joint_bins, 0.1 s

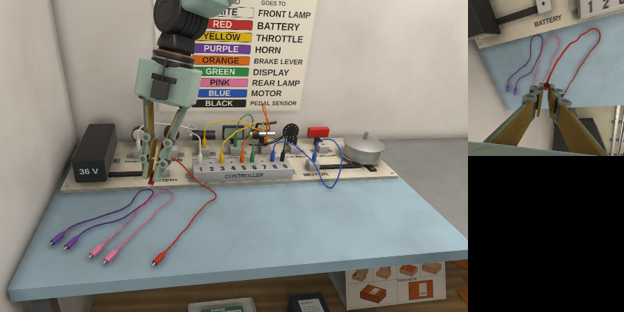R joints -52 58 72 22 50 56, 560 825 998, -20 21 -96, -33 -94 -13, 11. Torso joints 252. Base. Camera -120 771 1414, 86 -17 -49, -16 -99 6

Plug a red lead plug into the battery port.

126 127 126 109 124 136 1 128 128 128 128
